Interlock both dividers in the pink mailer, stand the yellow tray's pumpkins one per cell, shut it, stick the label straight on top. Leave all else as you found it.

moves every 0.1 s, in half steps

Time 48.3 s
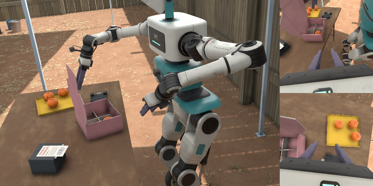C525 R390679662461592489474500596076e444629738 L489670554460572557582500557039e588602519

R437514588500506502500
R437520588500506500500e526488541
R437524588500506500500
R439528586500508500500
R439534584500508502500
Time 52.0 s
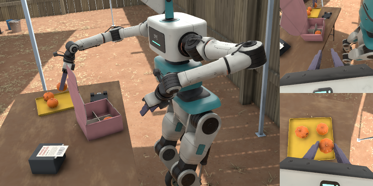C525 R357693700460591493484500599063e448631744 L488670554460572557582500557039e588602519

R529414469500496500500
R546432448500496500500
R557456432500494500500
R565476423500492500500
R569488419500492498500e492494490
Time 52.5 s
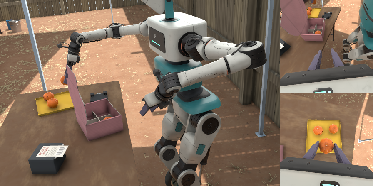C525 R371679684459591491478500598063e448627746 L488670554460572557582500557039e588602519

R569492419500492498500
R569492419500492498500
R569494419500492500500
R567494419498492500500
R569498419498494498500
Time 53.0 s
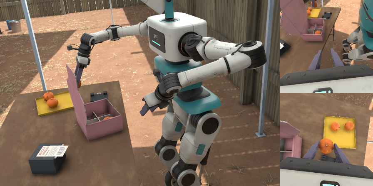C525 R390677662460591488472500596063e444627740 L488670554460572557582500557039e588602519

R569502419500494498500
R569502419500492500500
R569504419500492500500
R569508419500492498500e476506439
R569510419500492498500e477506433
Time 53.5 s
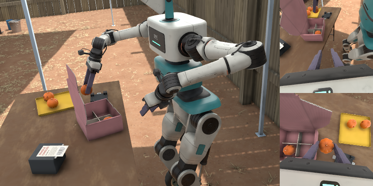C525 R409679640462591486465500594063e438630725 L488670554460572557582500557039e588602519

R569512421500492500500
R569512421500492500500
R565512423498492500500
R556510436498494498500
R540506452500496498500
